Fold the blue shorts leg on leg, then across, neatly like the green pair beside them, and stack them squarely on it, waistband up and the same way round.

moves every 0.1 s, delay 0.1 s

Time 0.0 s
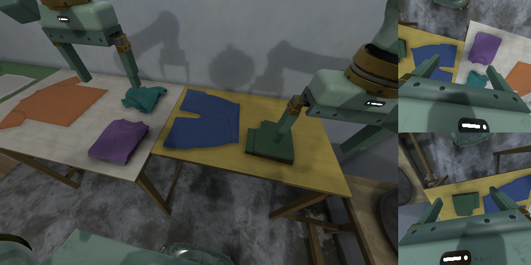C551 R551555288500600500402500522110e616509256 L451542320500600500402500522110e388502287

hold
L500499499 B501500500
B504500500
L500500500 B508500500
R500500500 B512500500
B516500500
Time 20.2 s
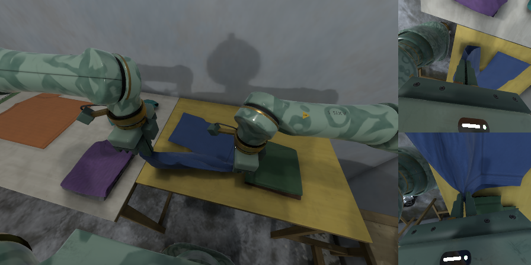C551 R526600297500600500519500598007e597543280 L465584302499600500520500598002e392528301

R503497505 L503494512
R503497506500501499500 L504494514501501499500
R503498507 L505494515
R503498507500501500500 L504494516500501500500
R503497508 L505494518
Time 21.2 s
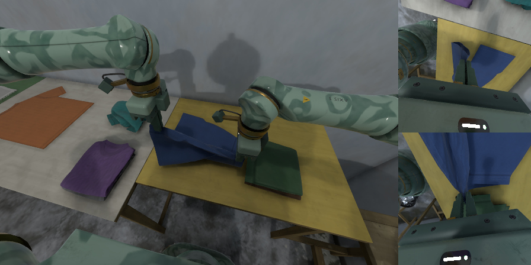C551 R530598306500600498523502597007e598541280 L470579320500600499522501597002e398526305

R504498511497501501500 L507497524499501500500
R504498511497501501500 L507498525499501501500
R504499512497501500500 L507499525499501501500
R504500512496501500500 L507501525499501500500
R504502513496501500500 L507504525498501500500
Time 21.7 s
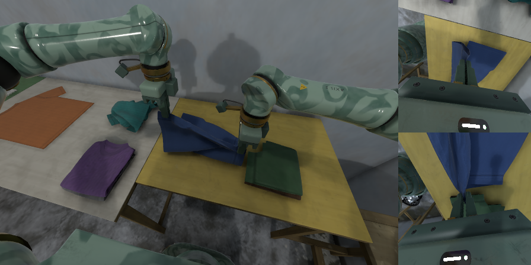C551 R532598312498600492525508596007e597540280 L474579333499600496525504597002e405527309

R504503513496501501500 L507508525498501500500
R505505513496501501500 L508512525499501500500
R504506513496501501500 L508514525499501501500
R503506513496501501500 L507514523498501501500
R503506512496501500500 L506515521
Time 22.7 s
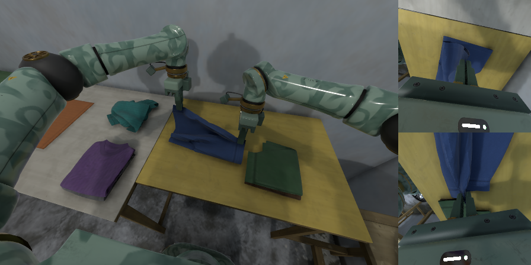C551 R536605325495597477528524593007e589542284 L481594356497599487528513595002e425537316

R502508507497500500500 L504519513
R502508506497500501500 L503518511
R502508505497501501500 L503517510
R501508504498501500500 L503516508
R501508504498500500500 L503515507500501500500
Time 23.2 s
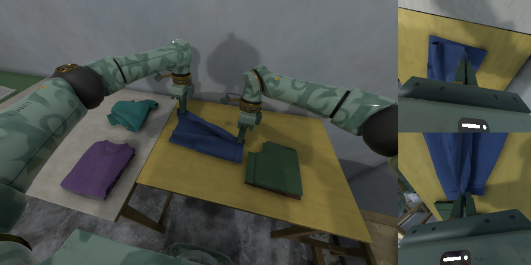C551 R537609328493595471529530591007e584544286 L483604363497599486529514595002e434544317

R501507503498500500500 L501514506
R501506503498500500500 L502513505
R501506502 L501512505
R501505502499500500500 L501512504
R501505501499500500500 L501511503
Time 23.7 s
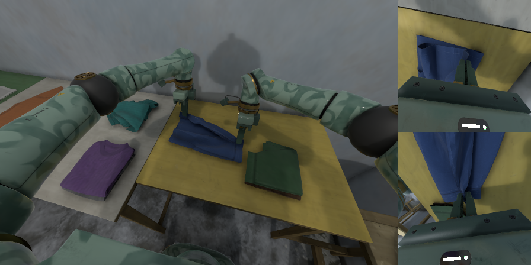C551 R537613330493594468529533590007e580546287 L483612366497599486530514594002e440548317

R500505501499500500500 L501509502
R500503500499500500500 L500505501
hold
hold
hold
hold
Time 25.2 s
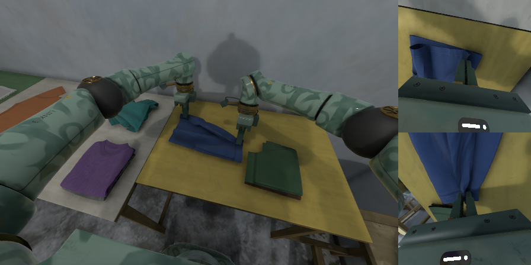C551 R537615330493594467529534590013e578548287 L484615366497599486530514594004e442550316

R499500499505500499514 L500500499502500500515
R500500500506500498500 L500501500503500499500
R500500501508500498513 L500501500503500499514
R501501502509500498500 L501502501504500499500
R501502503510500498510 L501502502505500499510
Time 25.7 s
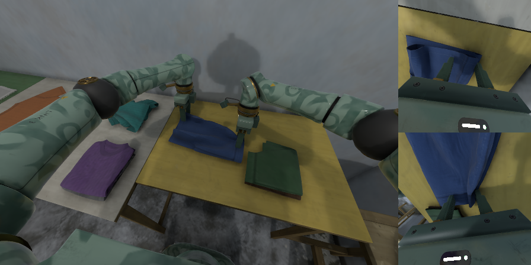C551 R537615331495597476529524592048e583547286 L484615367498599490530510595051e440550316

R501503504511500498500e511506494 L501503504506500499500
R501504505511500498506 L501504505507500498507
R502504505510500498500 L501504504506500498500
R501503504509500498500 L501503503505500499500
R501502502 L501501502
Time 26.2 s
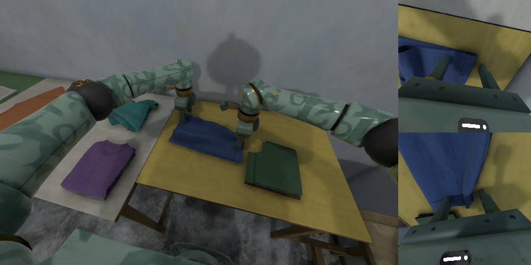C551 R538617334499600495530505595064e588550284 L484618369500600501530499595068e435552316

hold
hold
hold
R500499501501500500500 L500501500501500500500
R500499503502500500500 L500502500
R501499504503500499500 L500503500502500500500
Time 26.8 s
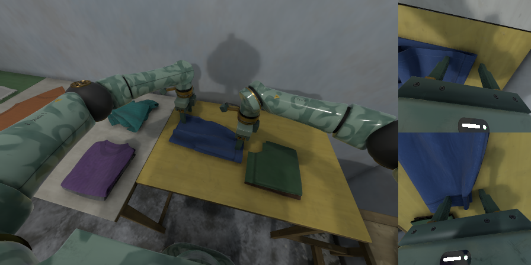C551 R539618334500600500530500595064e589550283 L485618370501600503530497595068e435552316

R502499504 L500502500
R502498505502500500500 L500501500
R502498507502500500500 L500501501
R502499509 L501501502
R502499509502500499500 L501501503
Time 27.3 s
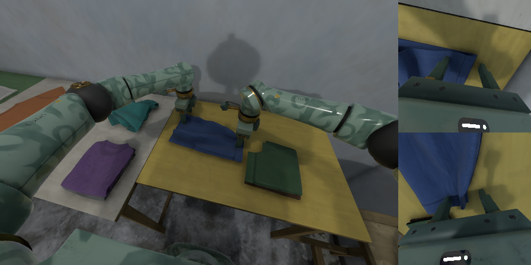C551 R539617337501600503530496595064e589550283 L485619370500600505530495595069e435553316

R502499509 L501501505
R503499509 L502500506
R503499510501500500500 L502500506
R503499510 L502500506
R502499509501500500500 L502500506
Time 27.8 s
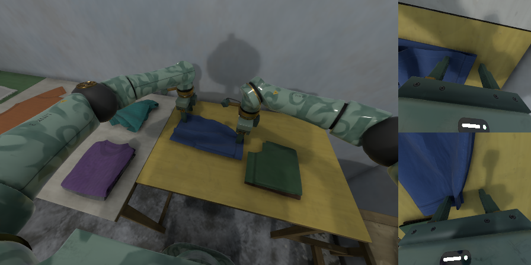C551 R541617342502600505530494595064e587550284 L485619372500600504530496595069e438553316

R502499508 L502501506501500499500
R502500507 L502501506
R501500506 L502500505
R501500504
L501501502
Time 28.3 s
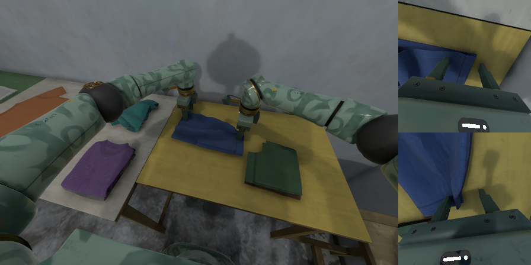C551 R542617346502600506530494595064e584549285 L486619375501600505530495595069e442553316

R500499500
hold
hold
R500497500
R501494500501500500500
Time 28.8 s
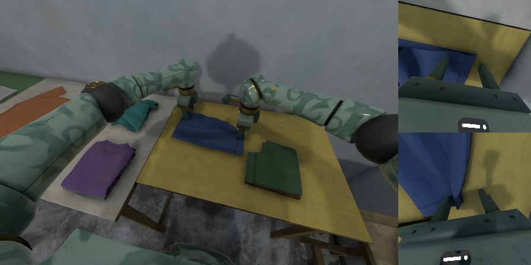C551 R542617347502600506530494595064e584549285 L487619376501600505530495595069e443553316

R502493500
R503493499501500500500
R502495500501500500500
R502496502
R504498507502500499500
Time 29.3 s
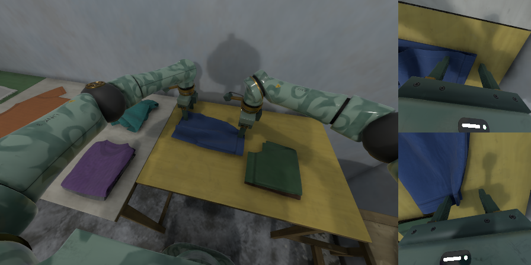C551 R543614347502600508530492595064e586548285 L487619376501600505530495595069e443553316

R505498510
R504499511
R504500511
R503502510
R502504509
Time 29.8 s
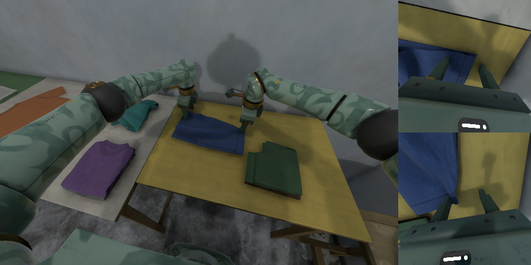C551 R546614352503600509530490595064e583547286 L487619376501600505530495595069e443553316

R502505507
R502505505501500500500
R501505503
R500505502
R500505501
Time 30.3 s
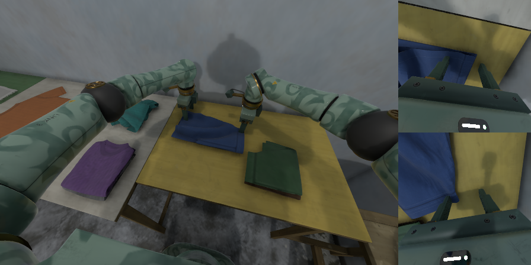C551 R546617355502599510530490595064e580549287 L487619376501600505530495595069e443553316

R500504500
R500502500
hold
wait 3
L500497499500500500500
L500493499
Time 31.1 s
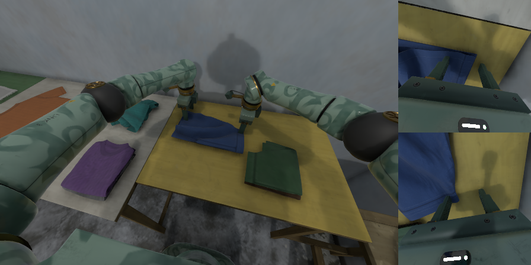C551 R546618355502600510530490595064e579550287 L487619376501600505530495595069e443553316

L500490498500500500500
L500488495499500500496
L500488492
L501487489499500500496
L502487482
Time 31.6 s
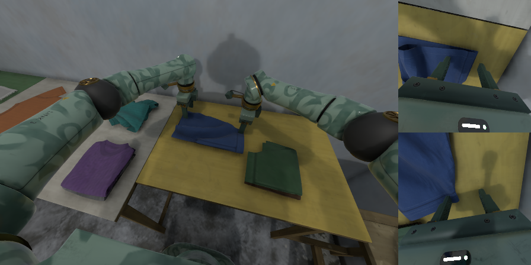C551 R546618355502600510530490595064e579550287 L487615374501600504530496595064e440551316

L503487476499500501497e482490501
L503491473498500501500
L504494472
L503499472498500500500
L502503473498500500497
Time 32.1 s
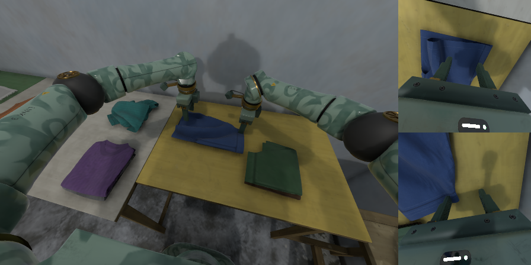C551 R546618355502600510530490595064e579550287 L488609364500600503530498595057e431547316

L502506478498500500500
L502506484
L501508491
L501509495
L501511497
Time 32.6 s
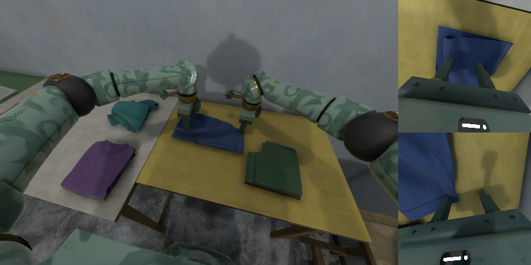C551 R546618355502600510530490595064e579550287 L489612352500600501530499595054e427548316

L500511498
L500511499
L500509499
L500505499
hold
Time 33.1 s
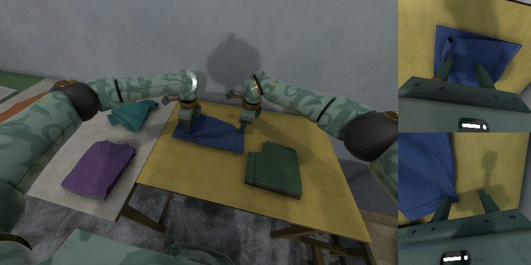C551 R546618355502600510530490595064e579550287 L490618352500600500530500595054e427552315

hold
hold
L500501500
L500502500
L500502499
L500502499
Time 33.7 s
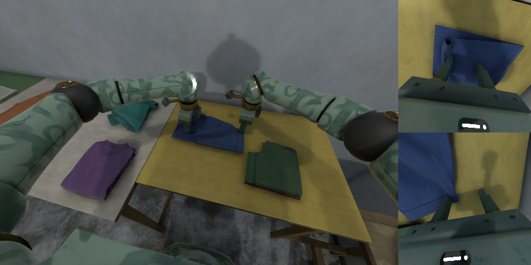C551 R546618355502600510530490595064e579550287 L489619352500600500530500595054e427552315

L500502500
L500502500
L500502499
hold
hold
L500501500496500501500
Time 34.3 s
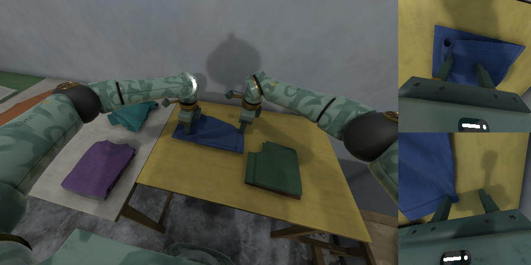C551 R546618355502599510530490595064e579550287 L489620352500600500530500595054e427553315

L500500500493500502500
L500499500491501502500
L500499499490501502503
L500499499491500502500
L500499499492500502506
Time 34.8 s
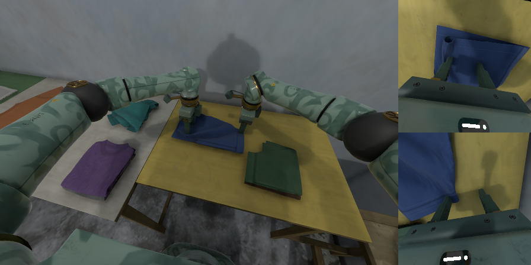C551 R546618355502599510530490595064e579550287 L489619352497599487530513594056e433552316

L499500498
L499501497498500501509
L499501496
L498502495500500500506
L498502494
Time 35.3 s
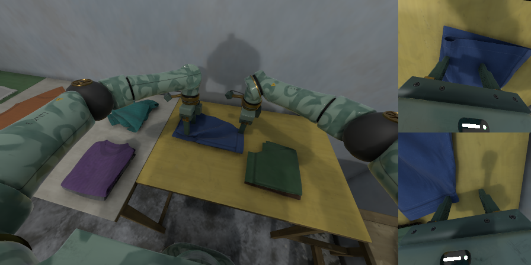C551 R546618355502599510530490595064e579550287 L489618351496598482530518594074e435552316

L498502495501500500500
L499503495503500500500
L499504496505500499500
L498504497506500499500
L499505498507500499503
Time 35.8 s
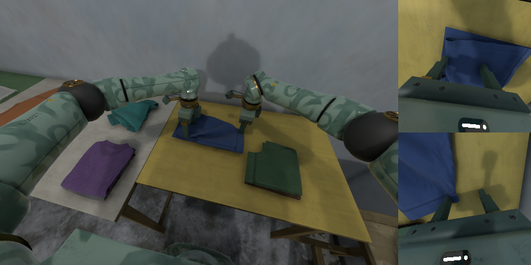C551 R546618355502600510530490595064e579550287 L489618349497599489530511595075e431552316

L499505498507500499500
L499504498506500498500
L499503499504500499497
hold
hold
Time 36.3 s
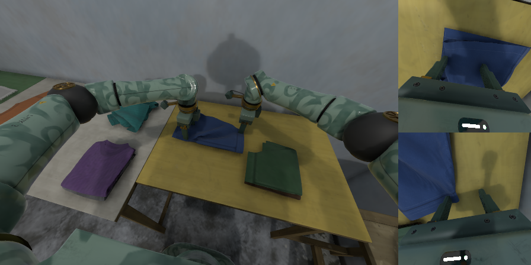C551 R546618355502599510530490595064e579550287 L489620349500600500530500595076e425553315

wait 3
R499500499 L499501498500500500503
R499501498 L499501497
R499501496 L498501496
R498501495 L497501495499501500497
R497501495 L496501494
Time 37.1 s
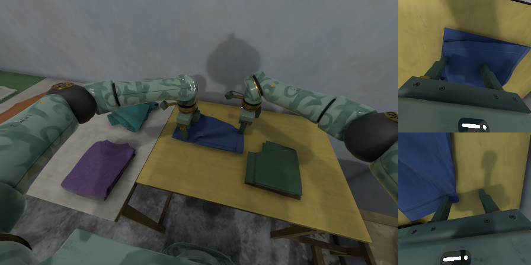C551 R546618354502599510530490595064e580550287 L488620348500600500530500595079e425553314

R496501494 L496501494
R496501492 L495502493
R496501491 L494501492
R496501491 L493501491
R495501490 L493502490500500501503
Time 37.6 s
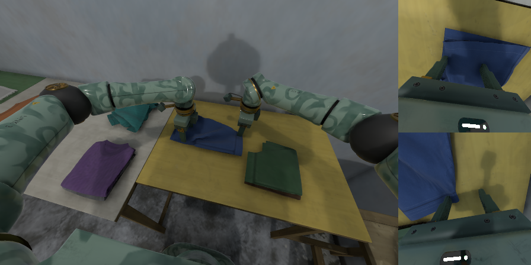C551 R544618351502599510530490595064e582550286 L486620345500600500531500595076e421553314

R494501489 L492502489
R494501488 L491501489
R494501487 L491501489499500500497
R494501487 L490501489
R493501487 L490501489
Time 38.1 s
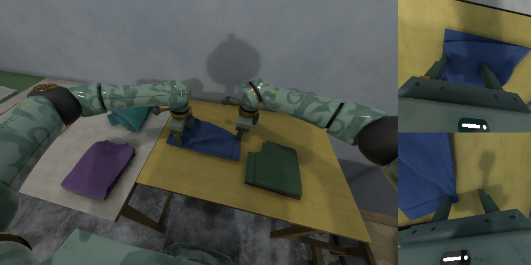C551 R541618347502599510530490595064e586550285 L483620341500600501531500595078e416552312

R493501488 L490502489
R494501488 L491502489
R495501489 L491501490
R495501490 L492501491499500501503
R496501491 L492502492
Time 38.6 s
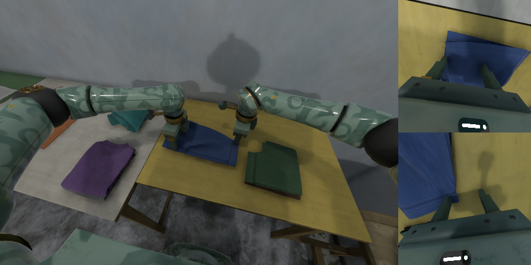C551 R538618340502599510530490595064e588550284 L478620335500600500531500595076e410552311

hold
R499501498 L497501498500500500497
R500502499499500500500
R500501499 L499501499499499501490
hold
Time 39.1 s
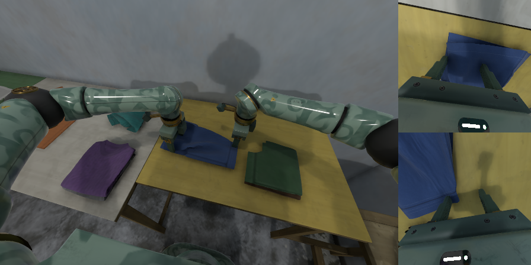C551 R537618338502600510530490595064e588550284 L476620333501600501531499595076e408552310

L499501499500500501509
hold
hold
hold
hold
R500497499500498499500 L499500499
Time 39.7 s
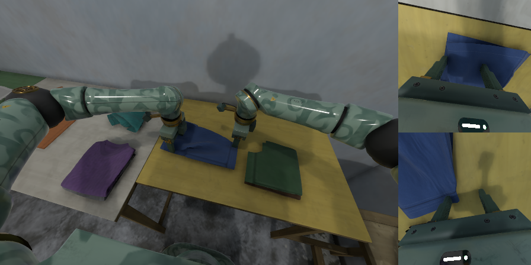C551 R537618338502600509530491595064e588550284 L476620333500600500531500595078e409552310

R500493498499496499500 L499498499
R501490497498494499500 L500496499
R502489496498494500500 L501495500499500500497
R502488496499493500500 L502494500499500500490
R503488496499491500500 L502494499500500500490
